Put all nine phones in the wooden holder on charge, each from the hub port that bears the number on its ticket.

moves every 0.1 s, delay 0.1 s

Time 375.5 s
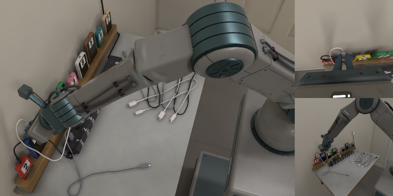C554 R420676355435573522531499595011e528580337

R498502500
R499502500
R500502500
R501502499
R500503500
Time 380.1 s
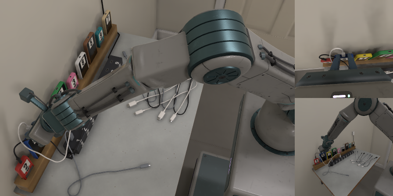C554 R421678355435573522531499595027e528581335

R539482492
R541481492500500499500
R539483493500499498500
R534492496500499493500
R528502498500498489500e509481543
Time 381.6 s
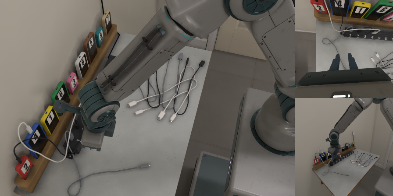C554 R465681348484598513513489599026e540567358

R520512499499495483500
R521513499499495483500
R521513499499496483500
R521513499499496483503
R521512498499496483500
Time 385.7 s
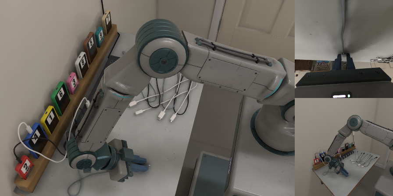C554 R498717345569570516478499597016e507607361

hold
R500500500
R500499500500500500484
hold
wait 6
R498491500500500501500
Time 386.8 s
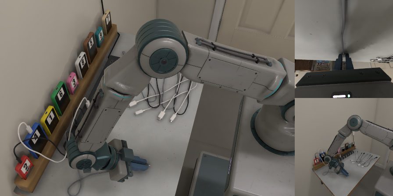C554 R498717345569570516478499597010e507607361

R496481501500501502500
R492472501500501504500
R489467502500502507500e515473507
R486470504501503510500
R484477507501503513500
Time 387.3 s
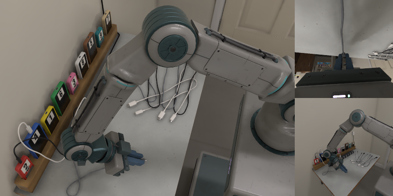C554 R494706345565575515480498598010e512598362

R482482507500504515500
R480484508500504516500
R479484510501504516500
R480484510501504516500
R480484509501504517500
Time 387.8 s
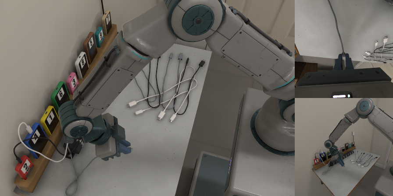C554 R484695350543589512488492599010e521584365

R480484508501504517500
R479484508501505516500
R480483509500505516500
R480482509500504517500
R481482509501504517500
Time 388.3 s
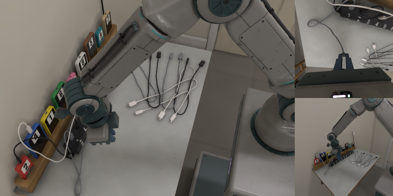C554 R473686354515598511500489599010e532574365

R480482508501504516500
R479483508501504516500
R478484510501504517500
R476486512501504517500
R472491513500504516500
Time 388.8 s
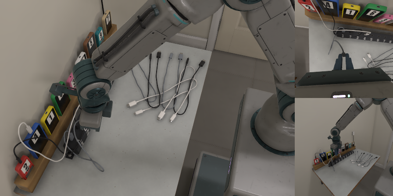C554 R462677359485598513511489599010e541567364

R468495512500504516500
R467498512501505517500
R467498512501505517500
R467497512501504517500
R467497513501504517500
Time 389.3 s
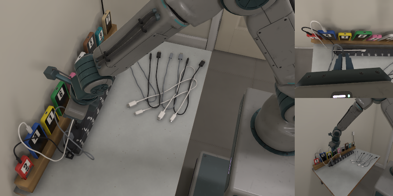C554 R446674366457589516522493597010e540567360

R468500513501504516500
R470502512501504514500
R476508509501503510500
R482514506501501507500
R488515505
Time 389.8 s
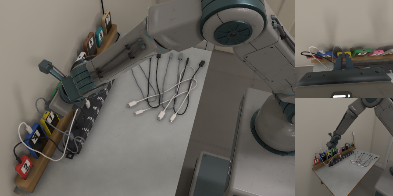C554 R430675372437575521530498595010e532574347

R493513503
R497507502
hold
R500500500500501500500
hold
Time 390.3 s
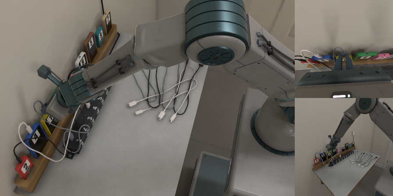C554 R426680374435573521530499595010e527579344

hold
R501501500
R501503500
R501504500
R500503500
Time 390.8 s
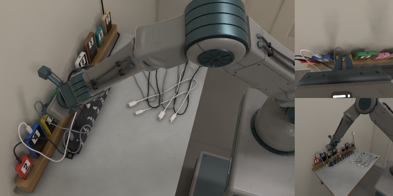C554 R426681374435573522531499595010e527580343

R499502499
R499502499
R500503500
R501504500
hold
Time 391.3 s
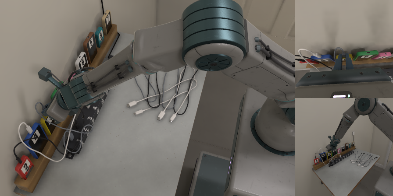C554 R426682374435573522531499595010e526581342

hold
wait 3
R500504500
R500505500
R501506500
R501507500
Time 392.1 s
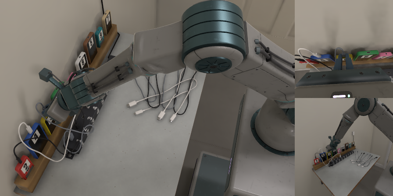C554 R426683374435572522531499595010e526581341

R501507500
R501507500
hold
hold
hold
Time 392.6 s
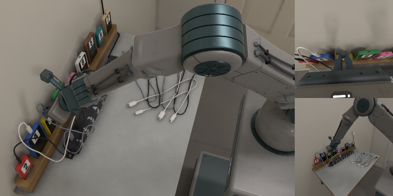C554 R426684374434572522531499595010e526582340

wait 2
R500504501
R500502501
R500500501
hold
R500499501
hold
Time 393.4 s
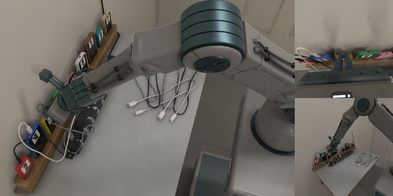C554 R426684374435573522531499595010e526581341

hold
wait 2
R501500500
R501500500500500500514
R501500500500500500510
R500500500
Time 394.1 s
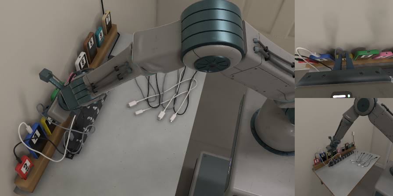C554 R426684374435573522531499595024e526581342

hold
hold
hold
R509496498
R519492496500500500504
R530486495
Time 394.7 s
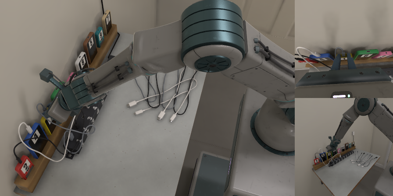C554 R427683374435573522531499595020e527580341

R536482496
R539481500
R540482504500500499500
R539488509499500496500
R537495514498500493503
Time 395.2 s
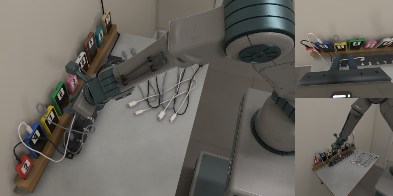C554 R446674373435573522530499595024e542569337

R531501517497500492500
R525505517497500492500
R523506517498500491500
R522505517498500491500
R523505517497500492500
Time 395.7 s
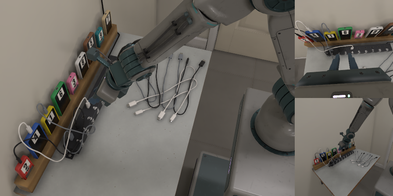C554 R463674381446582518530499595027e551561356

R523507517497500492500
R526507519497500490504e511498533
R533508522496500488500
R538509525495500486500
R538510528496500486500
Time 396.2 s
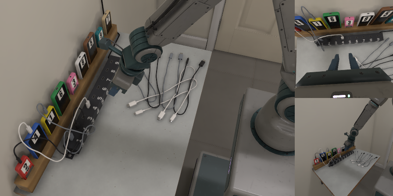C554 R477678391462591514530498595031e558559375

R536512528496500487506
R535515528496500489500
R533518528497500490506
R531521527497500491500
R530523526498500491506
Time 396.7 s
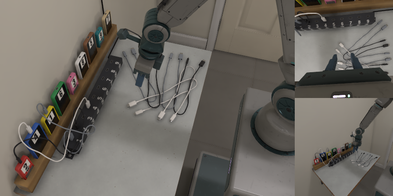C554 R497685406483598507529499596043e563561389

R530523527498500492500
R527522525498500493504
R523519523498500493500
R518514517499500495500
R512509512499500497500
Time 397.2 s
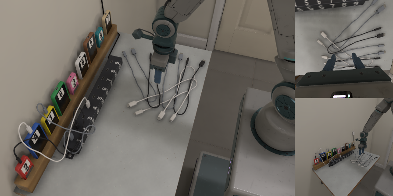C554 R512697419497600502529499596053e561567401

R507505507500500498500
R503503503
R500501500500500499505
hold
R500499500500500500497
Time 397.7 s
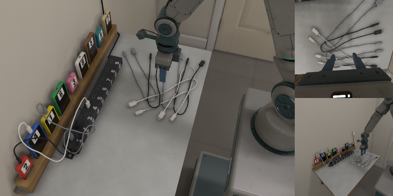C554 R515700423501600501529499596058e561568404

hold
hold
hold
R499500499498504500500
R497500497497508500497
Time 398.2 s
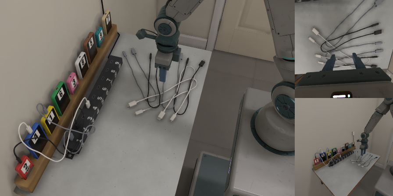C554 R515700423501600501529499596055e561568404

R495500496495511500507
R494499495494514500500
R494498495493515499500
R494498494493516499496
R494498495493516500500
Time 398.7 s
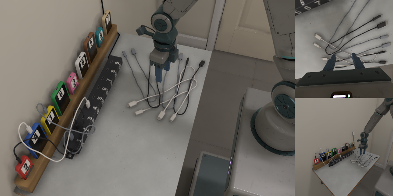C554 R513699421501600492549507587052e561570406

R495498495493516500500
R494498494493515500500
R493498494493515500496
R494497495493516500500
R494497495493516499500
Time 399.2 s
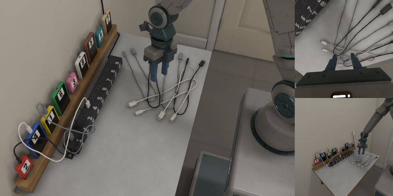C554 R509698418497598479572517567044e562571409

R493497494492516499500
R493498495493515500495
R494498496493515500500
R494497495493516500500
R493498494493516500500
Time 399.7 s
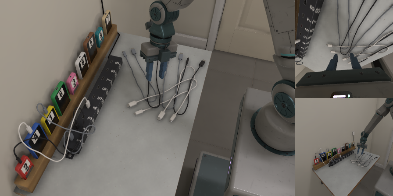C554 R506697415490594468589523540039e563573412

R493498495493515500496
R494498496493515500500
R494498496493516499500
R493498495493516499500
R493499495493516500500
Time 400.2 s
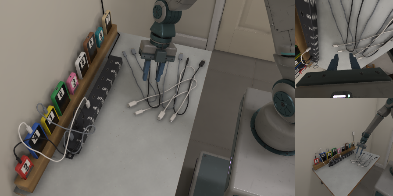C554 R503696412480590460596526509035e565574414

R493500495493516500500
R493501495493515500503
R492502495493515500500
R492503495493516500495
R492503495493516500500
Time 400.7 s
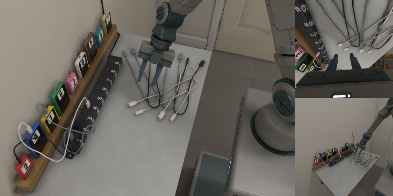C554 R499696409468584457594524477038e566575417

R492503495493516500497
R492503496493516500500
R492503496493515500500
R492503496493515499500
R492502496493516499500
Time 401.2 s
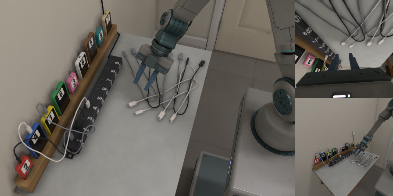C554 R494698407455579457583518447031e569579422

R492502496493516500500
R493503496493516500500
R492504497493516500500
R491504496493516500500
R492504496493515500500
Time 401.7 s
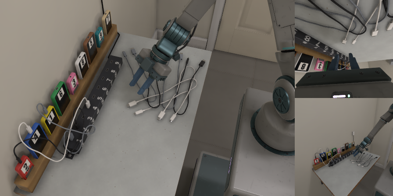C554 R490699405444574462563509423031e574585429

R493505497494514500500
R495509497495511500500
R497512498496508500500
R498513499498504500500
R499511499500502500500
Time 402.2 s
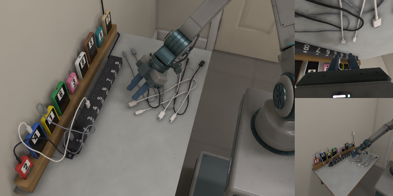C554 R486704403436571469544499410031e587607446

R499506500
hold
hold
hold
R501509500499500500496
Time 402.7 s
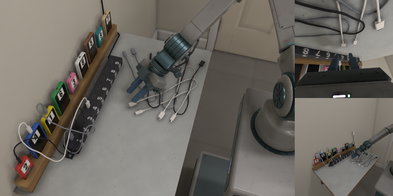C554 R486707403436571470542499409031e589615449

R501518499499501500494
R501522500
R501520500
R500513500
hold
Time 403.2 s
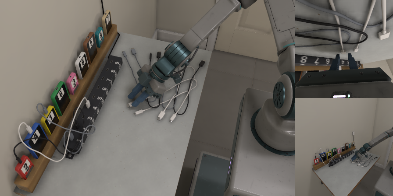C554 R486715402436570470541499409025e591627452

hold
hold
R501500500500500500495
hold
R501500500
R501500501
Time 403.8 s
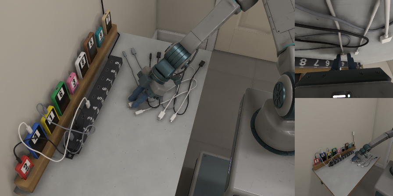C554 R486716402436570470541499409020e591628452

hold
R500500500
hold
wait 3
R500501500500500500479
hold
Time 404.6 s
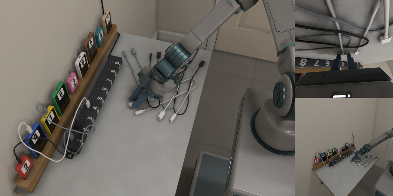C554 R487716403436570470541499409020e591628452

hold
hold
hold
hold
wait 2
R498492500502498500500
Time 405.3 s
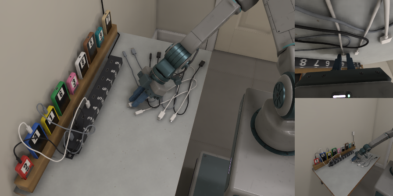C554 R487716403435570470541499409015e591628452

R496482500504496500500
R494476499507493500500
R493476498509490501500
R494483499510489501500
R495491501511488501500
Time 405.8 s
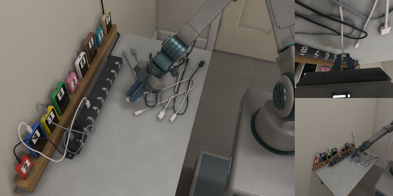C554 R484707403438573470550507414015e584610446

R495496502511488501500
R495497502512488500500
R496497502512488500500
R496496502512488501500
R496496502511488501500
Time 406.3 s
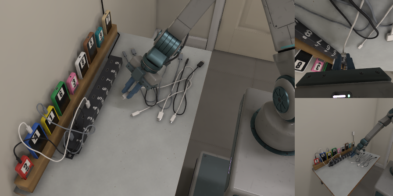C554 R482704403444578473568525431015e571593434

R496496502511488500500
R495497502512488500500
R495497502512488501500
R496497503512488501500
R496497503512488500500
